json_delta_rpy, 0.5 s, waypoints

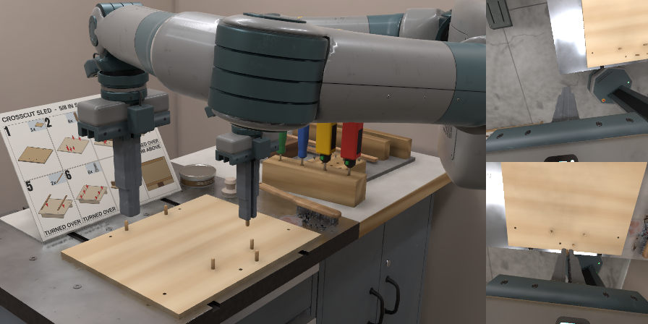R 484 -24 128, -1 -1 -100, -57 -82 1, 6. L 614 285 258, 0 0 -100, -53 -85 0, 0. Base. Camera 314 1114 624, 15 -93 -32, -99 -16 1

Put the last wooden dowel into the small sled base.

{"right": {"position": {"x": 6.7, "y": 26.7, "z": -56.9}, "rotation": {"roll": 0.4, "pitch": -0.6, "yaw": 0.0}, "grip": 0.00}, "left": {"position": {"x": -0.3, "y": -0.1, "z": 0.1}}}
